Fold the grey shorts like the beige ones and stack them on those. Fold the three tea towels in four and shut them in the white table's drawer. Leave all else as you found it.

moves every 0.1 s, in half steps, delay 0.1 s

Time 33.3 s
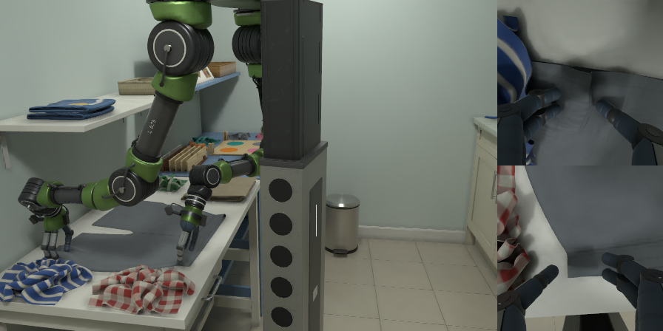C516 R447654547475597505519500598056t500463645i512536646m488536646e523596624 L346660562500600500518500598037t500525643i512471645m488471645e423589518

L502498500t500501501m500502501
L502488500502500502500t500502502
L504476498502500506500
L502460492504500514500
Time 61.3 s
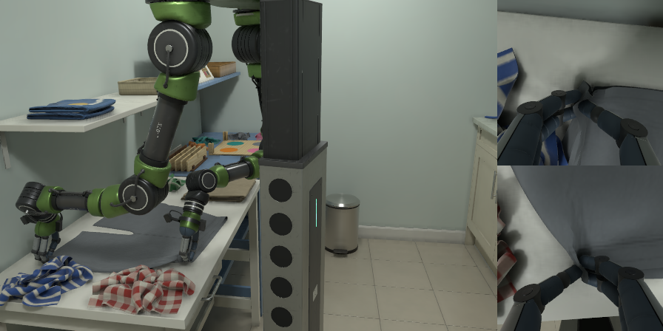C516 R448658548481598504519500598000t500495641i512507644m488508644e524596623 L340656552476597503519501598000t500506641i512493645m488492644e434594512

R506462506494500508500 L515438522509500534500t500496499i500505498m500502499
R506462506496502508500 L513438522509500536500
R504462508496502508500i500485493 L513438522509500536500m500503499
R504462510494500508500 L515442530509500534500i500506498
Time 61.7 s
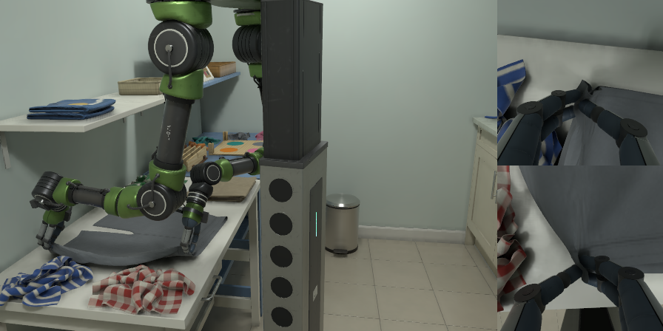C516 R449651549477597501519504598000t500495642i512508644m488509644e527594626 L341646556457590508519500598000t500507642i512492645m488491644e445597510

R506466512494500508500 L517448536507500530500m500504499
R508468516492500508500 L517452542507500530500
R508468516492500508500 L517454546505500528500
R509468518492502508500 L519456545505500528500t500495498
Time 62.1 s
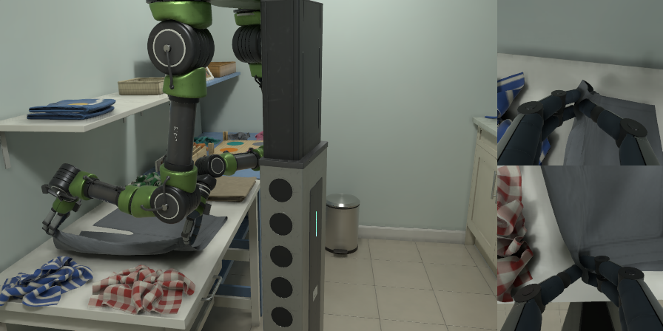C516 R450646551472596497519509598000t500495642i512508644m488509644e531592630 L344637563442581511519500598000t500507642i512492645m488491645e453598509

R508468516494502508500 L517456548507500528500i500507497
R509470518494502508500 L517458548507500526500
R509470518494500508500 L517462550505500524500
R511474522492500506500 L520468553505500520500
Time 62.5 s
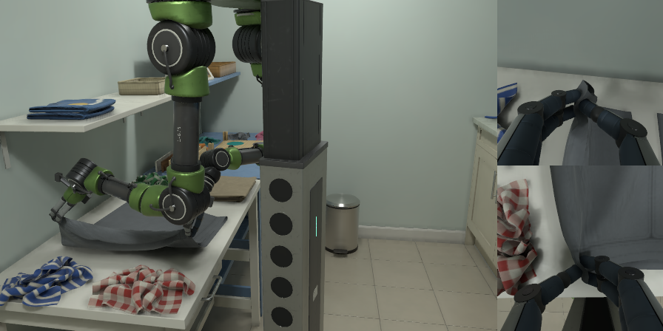C516 R451640554468594493519513597000t500495642i512508644m488509644e536590633 L346630571431571513518500598000t500507642i512493645m488491645e458599507

R511476524492500506500 L520472557502500516500
R511476526492500506500 L520476559502500514500
R511478524494500506500 L518478557502502512500
R509480520494502506500 L515482550504502510500
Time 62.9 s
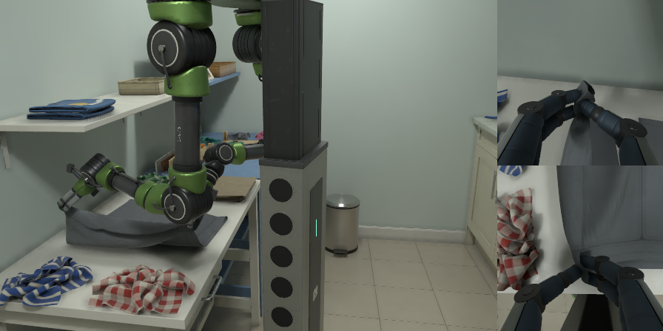C516 R452636558465593489518518597000t500495642i512508644m488509644e542587635 L349625581425564514518500598000t500507642i512493645m488491645e459599508

R506484516 L513486538
R504490510 L509490522502500504500
L504494510
hold
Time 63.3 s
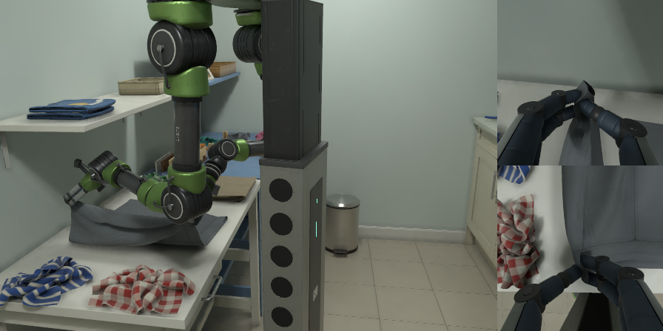C516 R453634561463592488519520596000t500495642i512508644m488509644e546585636 L350624586423562515519499598000t500507642i512493645m488491645e458599508

hold
hold
hold
hold
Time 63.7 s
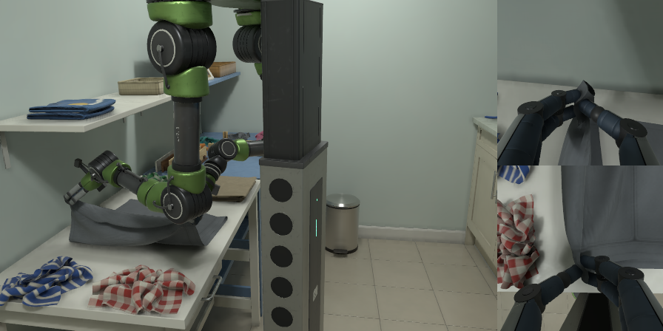C516 R453634561463592488519520596000t500495642i512508644m488509644e546585636 L350624587423562515519499598000t500507642i512493645m488491645e458599508

hold
B500498499
B502490494
B506476487
B509462480
B510451474
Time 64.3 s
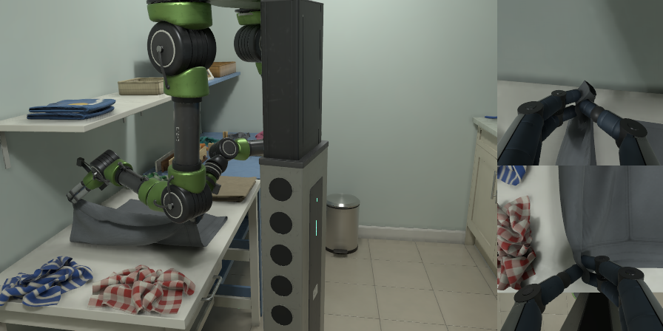C516 R454634567463592490521519596000t500495642i512508644m488508644e551585643 L352623595423562518521499598000t500507642i512493645m488491645e459599519

B511445470
R504498504498500502500 B512444470
B511449473
B509458477
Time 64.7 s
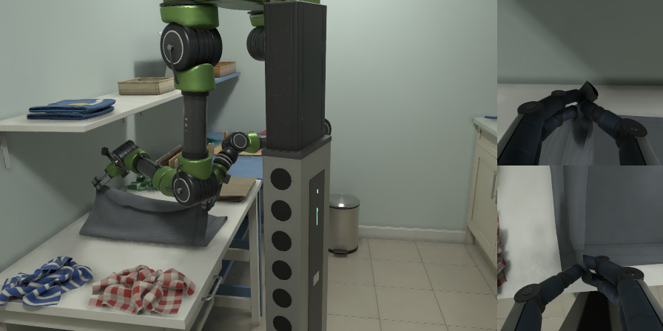C516 R462634597461592492530521593000t500495642i512508644m488508644e564585662 L363624634425562524530500595000t500507642i512493645m488491645e462599546

R500500490 B506471483
B503486492
hold
hold
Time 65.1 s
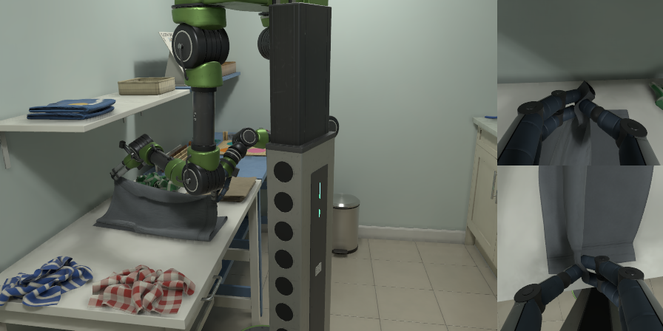C516 R466634609461592493533521592000t500495642i512508644m488509644e569585669 L369624650426562526534500594000t500507642i512493645m488491645e463599556

hold
hold
hold
hold
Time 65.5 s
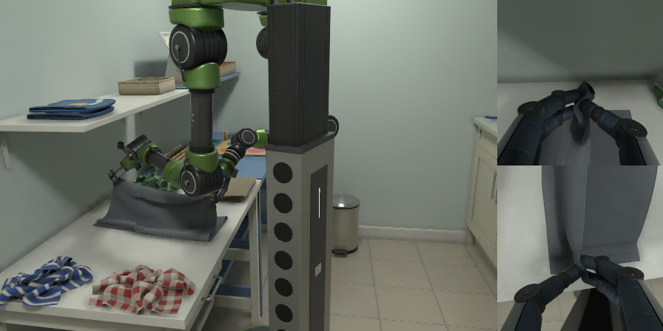C516 R465634607461592493533521592000t500495642i512508644m488509644e569585668 L368624648426562527534499594000t500507642i512493645m488491645e463599555

hold
hold
hold
R502502500498498500500 L502504506496498498500
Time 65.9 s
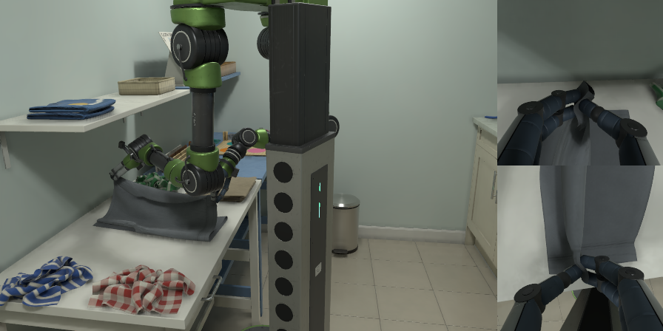C516 R466634608461592493533521592000t500495642i512508644m488509644e569585668 L368624649426562527534499594000t500507642i512493645m488491645e463599556

R504508508494498498500 L507510518490496494500
R506514516488496498500 L511516534482494491500
R509516520482494499500 L513524542478492487500
R509518520480494497500 L513526548474490485500
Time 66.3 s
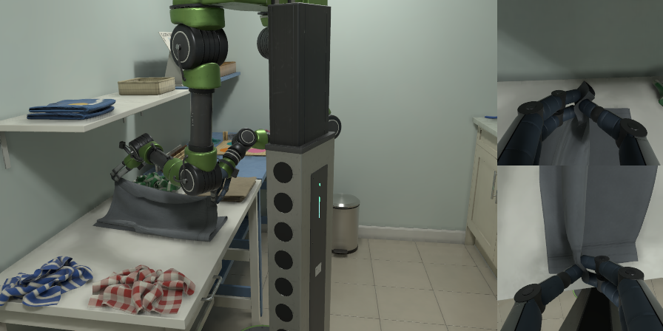C516 R466636610462592489532524592000t500495642i512507644m488508644e574584663 L369626653428566521531505595000t500507642i512493645m488491645e459598561

R507518520478494499500 L515528550471490483500
R507520518478492499500 L515528550471490483500t500492497i500509497m500506498
R507518518478492499500 L513528550471490483500t500490495i500511495m500508496
R506520516478494499500 L513530548473490481500t500487494i500513494m500511496
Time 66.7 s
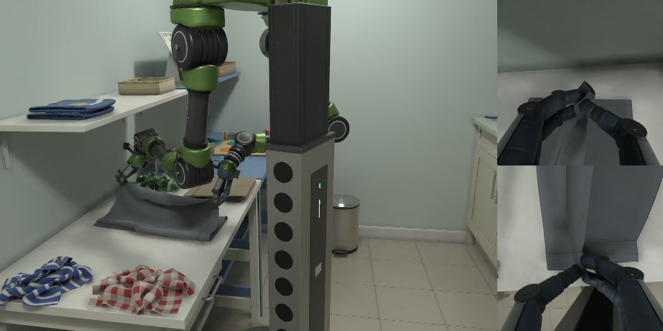C516 R467639613464590476529535589000t500495642i512507644m488508644e577583648 L372631661434575505527517595000t500506642i512492646m488491645e452595573

R504522516480496497500 L513534546473490479500t500485492i500515493m500513495
R504524514480496497500 L513538544473490477500t500483491i500517492m500514494
R504524514480496497500 L513538544473490475500t500482490i500518491m500515493
R506526514480496497500 L513538542473490475500
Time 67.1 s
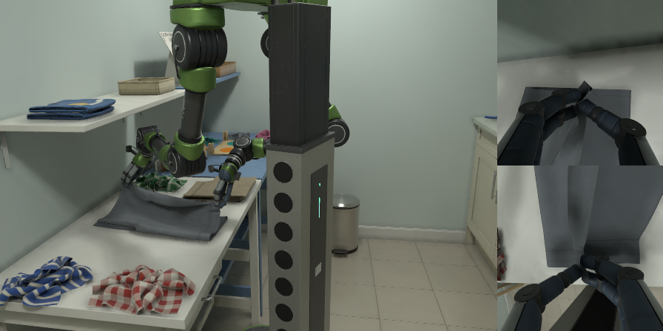C516 R468643615466587464527546585000t500495642i512507644m488508644e574585636 L374638668444582488524530592000t500506642i512493646m488492645e445589587

R506526514480496497500 L513538542473490475500
R504528514482496499500 L513542538475488479500
R504528512486498498500 L511542534477488483500
R504526510488498498500 L511538528482490487500
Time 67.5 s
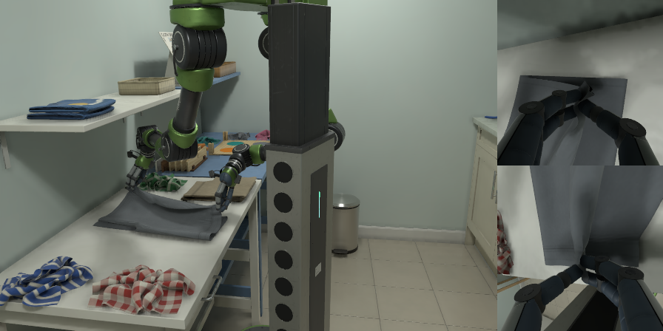C516 R469648618468582453526555579000t500495642i512507644m488508644e568587629 L376645675457586472523541588000t500505642i512493646m488492645e438578603

R504520506492498498500 L509528520486492490500
R504512502 L506516510
L504506502
R502502498500500500500 L502502498500500498500t500484491i500516492m500513494
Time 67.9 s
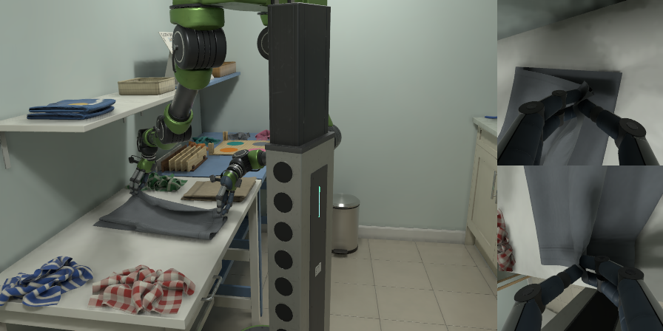C516 R469651619469580449525559577000t500495642i512507644m488508644e565588627 L377650679462585463521547586000t500505642i512493646m488492645e434570611

Lt500490495i500511495m500509496
L500498498t500495498i500507497m500504498
hold
Lm500505498
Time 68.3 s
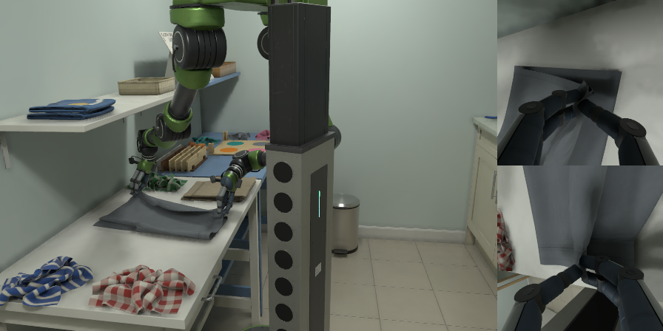C516 R469651619469580449525559577000t500495642i512507644m488508644e565588627 L377650679463585463522547586000t500506642i512493646m488491645e434570611

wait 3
R500500500
R496504504496500502500 L496504502
R492508508494500502500 L492508508500500502500
R490510510492500502500 L488512512
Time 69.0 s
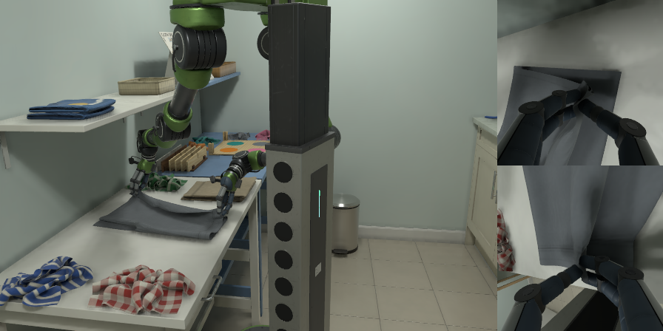C516 R469652620469579448525560576000t500495642i512507644m488508644e563589626 L377651679463585463522547586000t500506642i512493646m488491645e433568613

R490512512492500502500 L488512510500502502500
R492508508 L492506506
hold
hold
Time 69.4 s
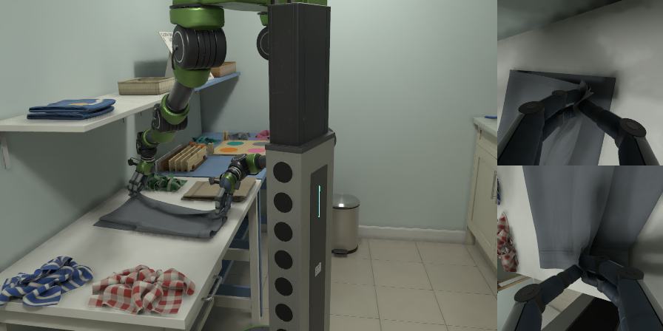C516 R467653622468577445524563574000t500495642i512507644m488508644e560590626 L375653681462585463522547586000t500506642i512493646m488491645e431562617

hold
hold
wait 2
R500500496
hold
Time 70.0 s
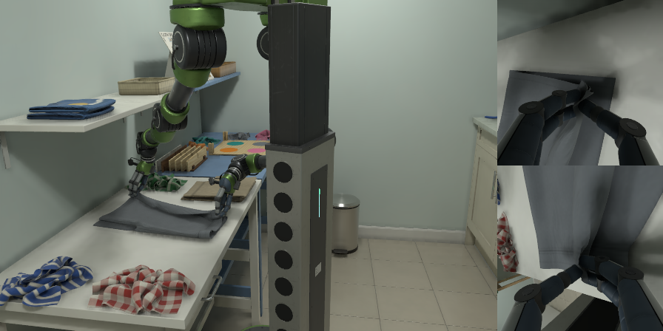C516 R467653622468577445524563574000t500495642i512507644m488508644e560590626 L375653681462585463522547586000t500506642i512493646m488491645e431562617

R500500496
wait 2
Rt500515492i500487494m500488495 Lt500496498i500506497m500504498
Rt500503498i500497498m500497499 Lt500504501i500498499m500497500
Rt500487503i500511502m500511502 Lt500515502i500487500m500488501
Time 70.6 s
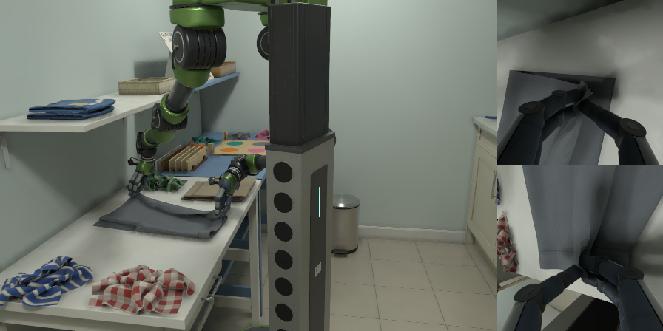C516 R467654621468577445524563574000t500495642i512508644m488509644e560590626 L375653681462585463522547586000t500507643i512492646m488490645e431562617

Rt500478504i500518502m500517503 Lt500520503i500482501m500484502
Rt500477504i500519502m500518503 Lt500517502i500484501m500486501
Rt500487502i500511501m500511501
Rt500496500m500504500 Lm500497500
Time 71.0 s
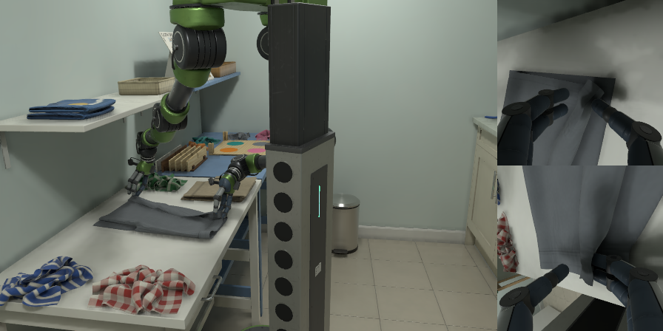C516 R467653621468577445524563574036t500473646i512526647m488525647e560590626 L375653681462585463522547586034t500526645i512475646m488475646e431562617

Lt500501500
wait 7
L500498496
hold
hold
hold
R500500498506500498500 L502500498506500500500
R500500498514500496500 L502500498512500498500
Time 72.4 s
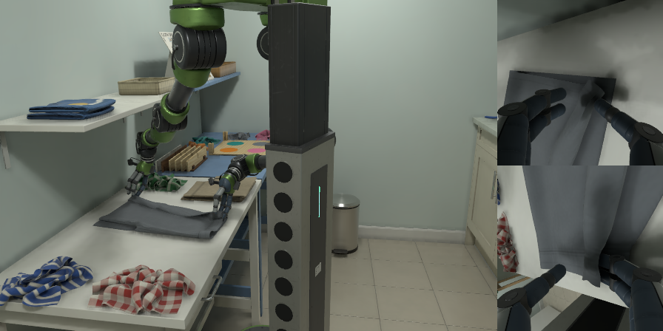C516 R467654621468577445524563574036t500473645i512526647m488526647e560590627 L375653681462585463522547586036t500527645i512474646m488474647e431563616

R500500498524498493500 L502504498518498495500
R500500498532498491500 L502504496524498493500
R500502498538498491500 L502504498528498493500
R500502498540498489500 L500506498530500491500
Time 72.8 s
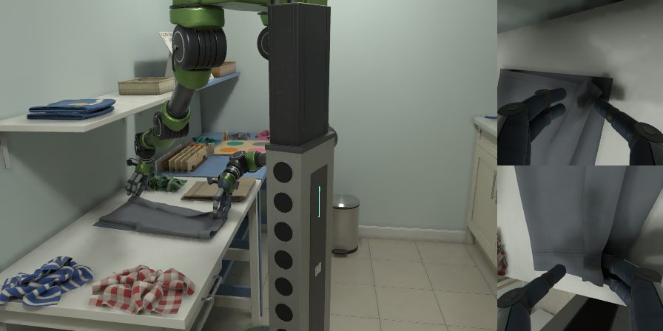C516 R467654622472585456526551582036t500473645i512526647m488526647e564589631 L375654681465589472522537590036t500527645i512474646m488474647e433572608

R500500502540498491500 L500506500530500491500
R500500506540498491500 L502506506530500491500
R503502520538498489500 L504506516532500493500
R507502534536498489500 L507506530534502493500
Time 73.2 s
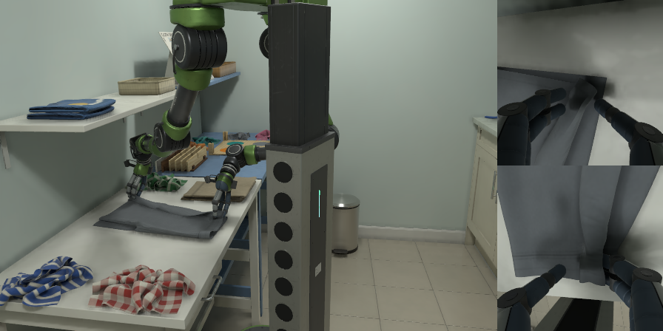C516 R467655623478595477527529592036t500473645i512526647m488526647e568589639 L375655682469594488524519595036t500527645i512474646m488474647e434578601

R509504544532498489500 L509508538536502493500
R511504548530500489500 L509506542534502493500
R513504550524500489500 L509504542532502497500
R513500550516500492500 L511500542528502499500
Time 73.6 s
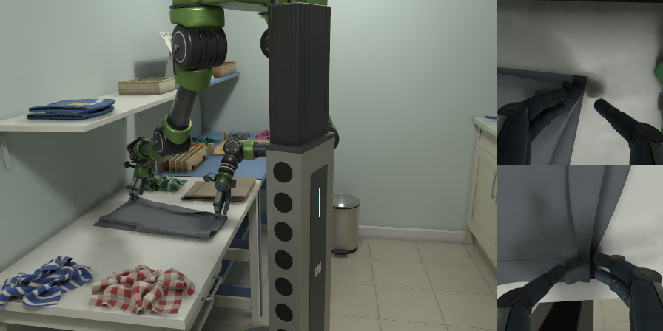C516 R469656631484599495528510596036t500473645i512526647m488526647e567589640 L377656689473596508525499597036t500527645i512474646m488474647e434579599

R514500552510500494500 L513500542526502501500
R513498550508500494500 L513498538524502501500
R511486540506500498500 L513488528522500509500
R509472528506500504500 L514476512523496517500
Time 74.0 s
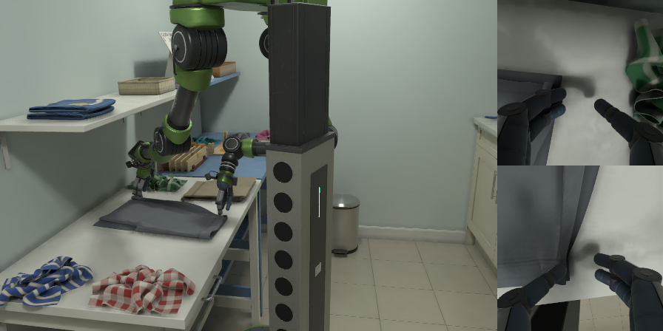C516 R471656640488599501528503596036t500473645i512526647m488526647e565589634 L379656697473594522526485595036t500527645i512474646m488474647e435579599

R508458516504500510500 L518466497523494523500
R508452510504500512500 L520460489523492527500
R506454506504500512500 L516462488519492525500
R504464504502500510500 L512470490515494522500
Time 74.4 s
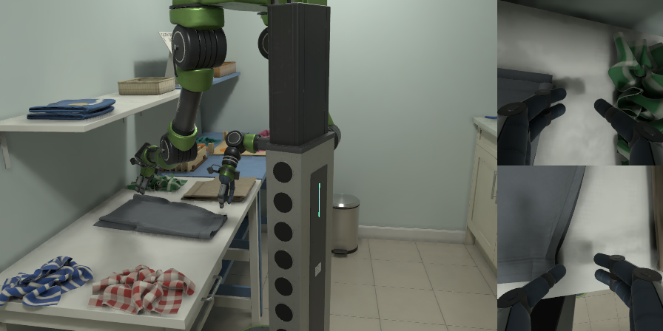C516 R472649643483599503528502596036t500473645i512526647m488526647e568587631 L381651697460586532525476594036t500527645i512474646m488474647e444587590

R502478502 L508482494508496514500
L504492496
hold
hold
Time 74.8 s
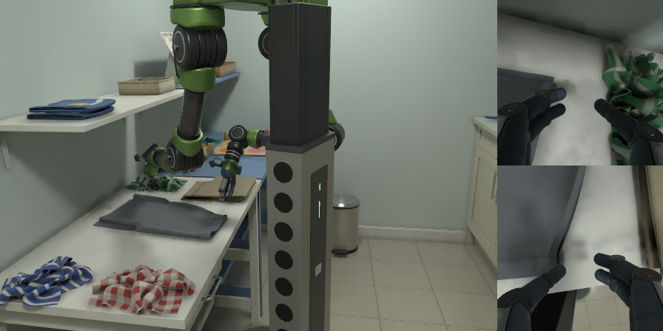C516 R472645644480598504528502596036t500473645i512526647m488526647e569587629 L382648697453581535525474593036t500527645i512474646m488474647e446589587

hold
hold
hold
B497498503
B488494513
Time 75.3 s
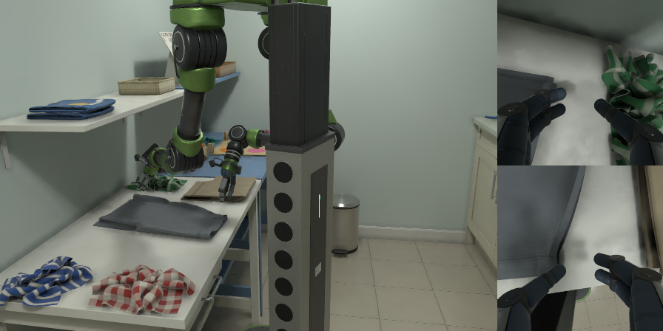C516 R472645644480598504528502596036t500473645i512526647m488526647e570586629 L382648697452581535525474593036t500527645i512474646m488474647e447589587

B476489527
B464483541
B454477552
B447473559
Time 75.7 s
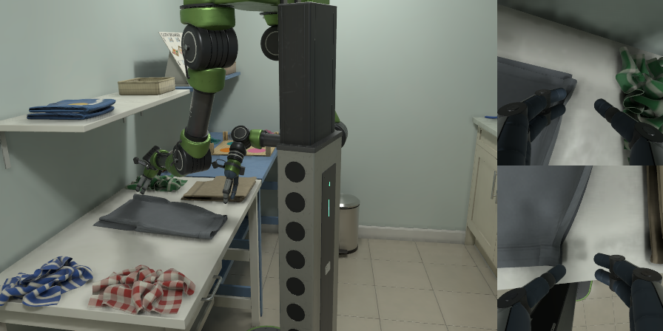C516 R479645638480598502519502598036t500473645i512526647m488526647e581586634 L384648683450581531516474595036t500527645i512474646m488474647e463590578

R506500500500500502500 B445472562
R500500502 B446472562
B450474558
B456478551
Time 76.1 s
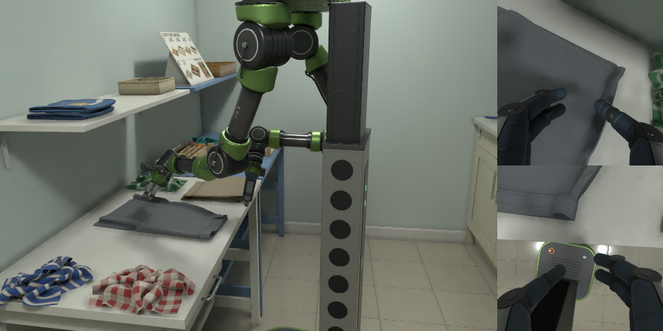C516 R498645630479598498500502600036t500473645i512526647m488526647e597586644 L397647656444580521499474596036t500527645i512474646m488474647e491589568

B466483540
B477489527
B489495513
hold
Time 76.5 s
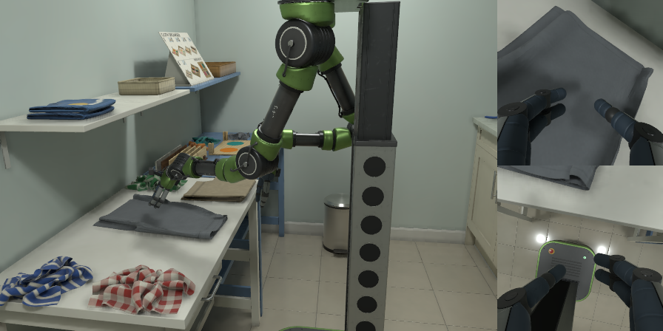C516 R509645627479598496490502599036t500473645i512526647m488526647e604586650 L405647642442580515488474596036t500527645i512474646m488474647e505589565

hold
hold
hold
hold
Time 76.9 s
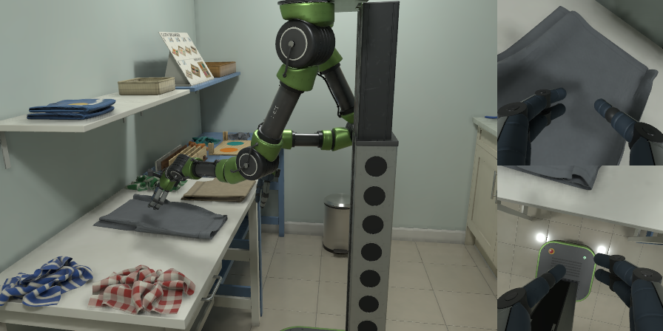C516 R507645627480598496490502599036t500473645i512526647m488526647e603586650 L404648642443581515488474596036t500527645i512474646m488474647e505589565

hold
R502492500e498494500 L502490498e498492500
R498478498e498480500 L498478498e498476502
R498462498e498464500 L498462498e498462500
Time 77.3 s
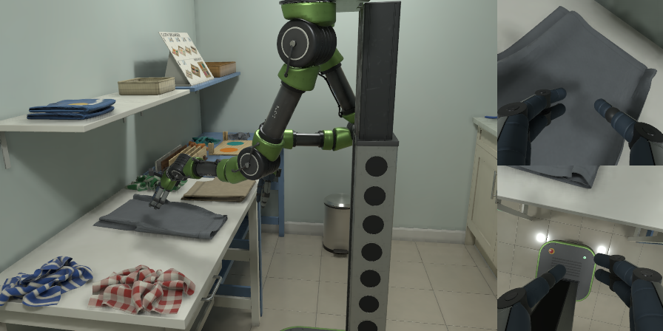C516 R508645627479598496490502599036t500473645i512526647m488526647e604585650 L405647642443581515488474596036t500527645i512474646m488474647e505588565

R500456498e500456500 L500456498e500456500
R502464498e500462500 L504464498e500462500
hold
hold
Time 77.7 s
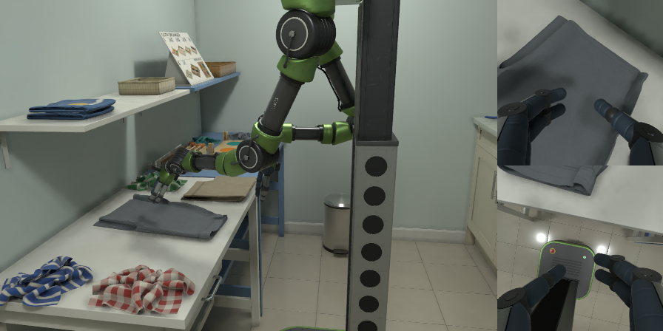C516 R508638627480598496490502599036t500473645i512526647m488526647e604579650 L404641642443581515488474596036t500527645i512474646m488474647e505582565

hold
hold
R496502502502506498500t500498500i500502500m500502500 L510500490500498496500t500502500i500498500m500498500
R488506506504514496500 L521506479502498494500
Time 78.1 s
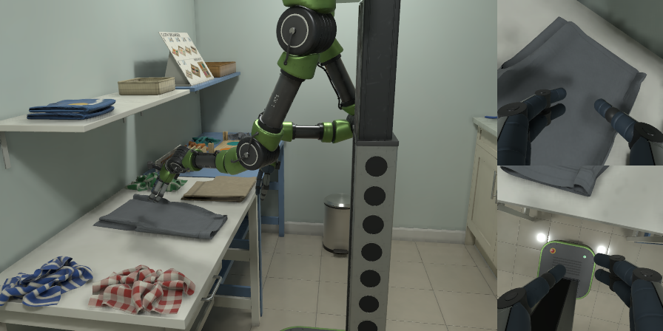C516 R508638627480598496490502599036t500473645i512526647m488526647e603579650 L404641642443581515488474596036t500527645i512474646m488474647e505582565

R478512513506526494500 L537514463502496488500
R468516515508534492500 L547518451502494484500
R464520517508540492500 L556520442501492480500
R460520515506542492500 L560520438501490480500
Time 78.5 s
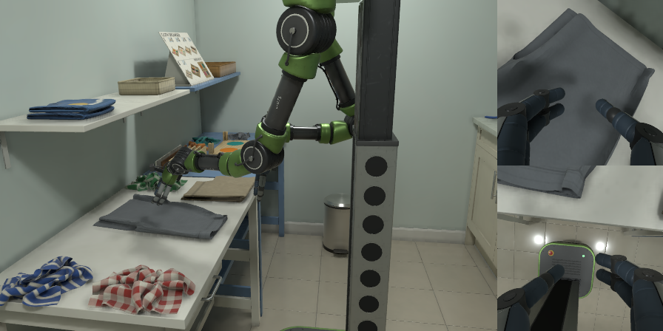C516 R504640629484599502505499600040t500471645i512528647m488528647e599581651 L410643636448585514484474595040t500529645i512472646m488472647e511585559

R458516513506542494500 L564518436501488480500
R458514509504544494500 L564516434499488480500
R456512507502544496500 L566512434499488478500
R454512505502544496500 L568510432499486478500
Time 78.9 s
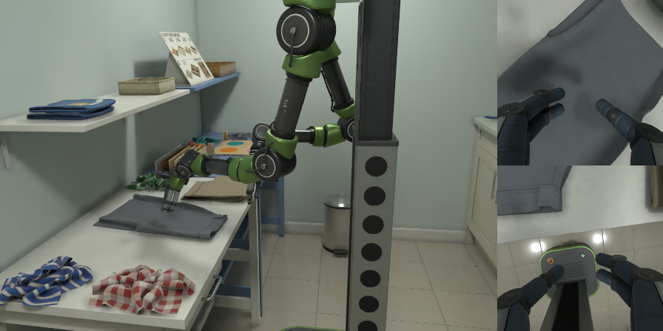C516 R497643632489599508530495595040t500471645i512528647m488528647e593584651 L421647625458590512475476594040t500529645i512472646m488472647e520589552

R452510503500544498500 L572508432499486478500
R450508499498544498500 L574506430499484478500
R448506496496542500500 L574502430499482478500
R448504494494542502500 L576498430497482478500
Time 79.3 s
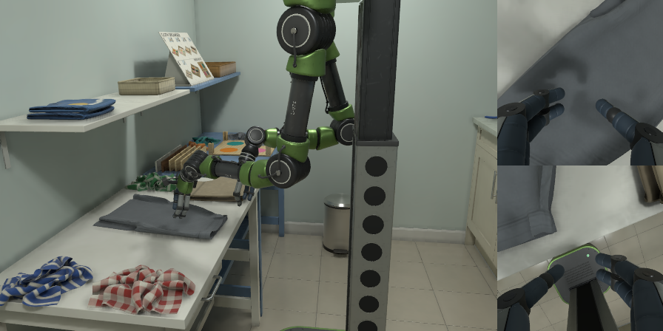C516 R488645632494599510553495585040t500471645i512528647m488528647e586587652 L433648613469595509464480591040t500529645i512472646m488472647e530591544

R444502492494542504500 L578494430497480478500
R442500488492542504500 L582492428497480478500
R439498484490542506500 L582488428497478478500
R439496482488540508500 L582486430497478480500
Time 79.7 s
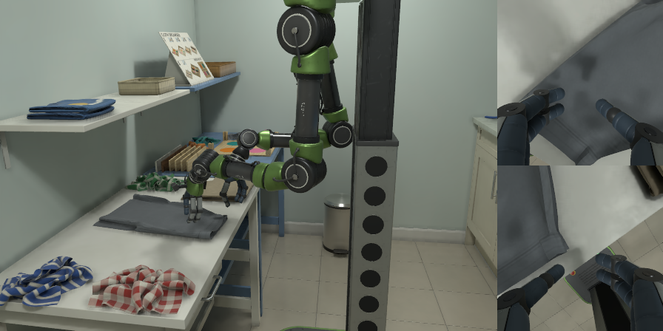C516 R478646631495600507572499569040t500471645i512528647m488528647e579589651 L447648601481598505451486586040t500529645i512472646m488472647e541591537

R447496484488534508500 L570484440497480482500
R458494487490526506500 L557486452498484486500
R476496493494516504500 L533490471
hold
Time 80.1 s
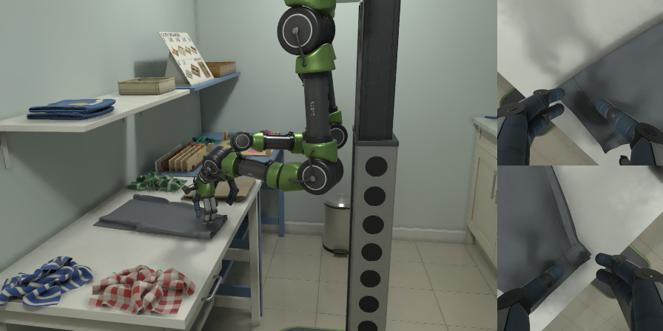C516 R469645628492600502584506554040t500471645i512528647m488528647e574590651 L458645591490600502441492580040t500529645i512472646m488472647e549590533

hold
hold
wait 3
R500498500
L502500502
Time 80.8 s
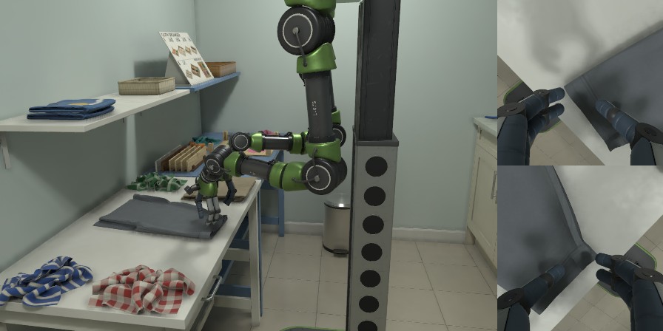C516 R469645628491600502585507552040t500471645i512528647m488528647e574590651 L459645590491600502440493580040t500529645i512472646m488472647e550590532

hold
R502498500
L500500500500498500500
hold
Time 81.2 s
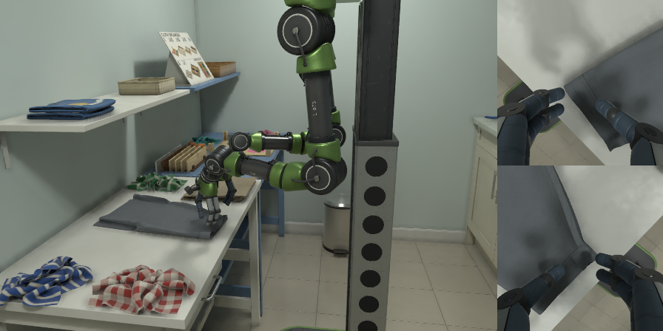C516 R468645628491600502585507552040t500471645i512528647m488528647e573590651 L459645591491600502440493580040t500529645i512472646m488472647e550590532

hold
R506506502i500499500m500499500 L502504496m500501500
R508512502t500504499i500497499m500497499 L504512494t500496499i500503499m500503499
R514522504t500501500i500499500m500499500 L506522490t500499500i500500501m500501500
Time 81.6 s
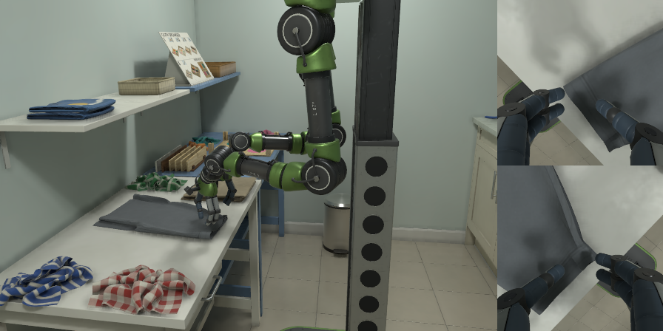C516 R469646628491600502585507552039t500471645i512527647m488527646e574590651 L459646590491600502440493579039t500529645i512472646m488473646e550590532

R518530505 L506528490t500496500i500503500m500503500
R520536505 L506534488t500501500i500500501m500499500
R516538506 L504536490t500501500m500499500
R510540504 L504540492i500499500
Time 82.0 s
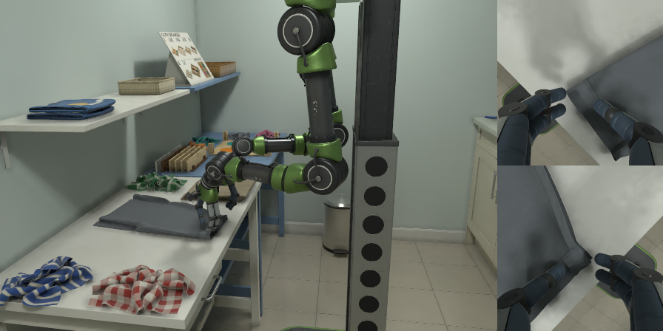C516 R472651629491600502585507552038t500472645i512527647m488527647e576589651 L460652589491600502440494579037t500527645i512473647m488474646e551590532

R506540502 L502540496
R504534500 L502534498
R502526500 L500526500
R502516500 L502516500
